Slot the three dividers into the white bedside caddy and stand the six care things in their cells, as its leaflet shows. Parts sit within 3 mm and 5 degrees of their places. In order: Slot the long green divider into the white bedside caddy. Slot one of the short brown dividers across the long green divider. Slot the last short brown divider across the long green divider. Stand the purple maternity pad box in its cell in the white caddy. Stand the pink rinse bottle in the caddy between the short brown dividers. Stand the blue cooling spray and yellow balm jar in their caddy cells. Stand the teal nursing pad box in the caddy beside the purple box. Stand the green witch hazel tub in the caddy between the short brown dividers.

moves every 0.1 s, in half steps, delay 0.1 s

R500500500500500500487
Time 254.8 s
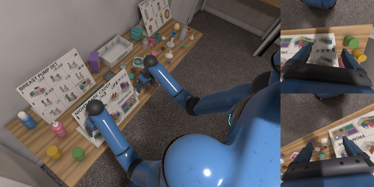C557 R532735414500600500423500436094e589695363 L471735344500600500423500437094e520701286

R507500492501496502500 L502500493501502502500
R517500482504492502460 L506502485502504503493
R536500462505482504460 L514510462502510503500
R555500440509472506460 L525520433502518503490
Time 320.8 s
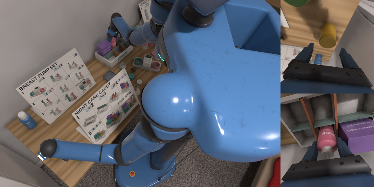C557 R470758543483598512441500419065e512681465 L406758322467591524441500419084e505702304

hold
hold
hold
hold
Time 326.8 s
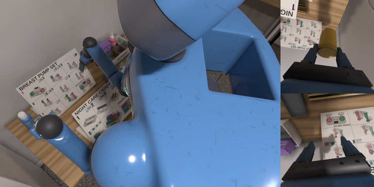C557 R434737451476596515449501414083e503703389 L414691325452581534441499419057e489703280

B512521500
B505509500
hold
hold
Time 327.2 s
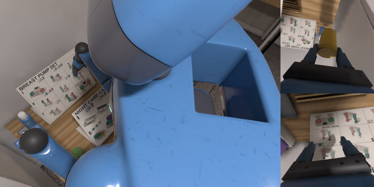C557 R428737442476596515448501414083e497703380 L407691316453581534441499419057e482703270

hold
hold
hold
hold
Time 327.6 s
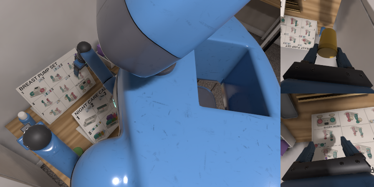C557 R429737444476596514448500414083e497703380 L409691318452581533441498419057e482703271

hold
hold
hold
R493498493500498500500
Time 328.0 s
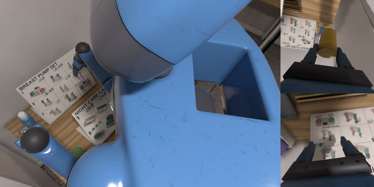C557 R428737443476596515449500414083e497703380 L408691317452581533441499419057e482703271

R479494477500496500500
R459488455500492500500
R443484437500490498500
R434484428500488498500
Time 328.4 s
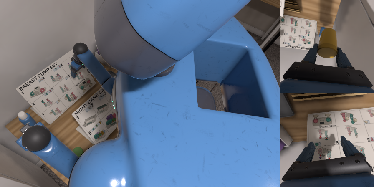C557 R424736438475596514451500413083e496703380 L408691318452581533441498419057e482703271

R433484425498488498500
R433484425498488498500
R433484425498488500500
R433484423498488500500
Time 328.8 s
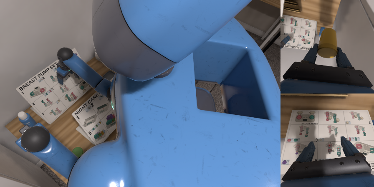C557 R409733422476596512459501409083e489702379 L408691317452581533441498419057e482703271

R431484423498486498500
R431482425498486498500
R433482425498488498500
R435484426498488500500
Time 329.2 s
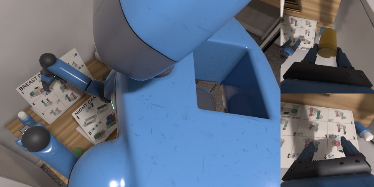C557 R393729405477597509469501405083e479699378 L408691317452581533441498419057e482703271

R433484425498486500500
R433482423498488498500
R433484423498488498500
R433494425498488500500
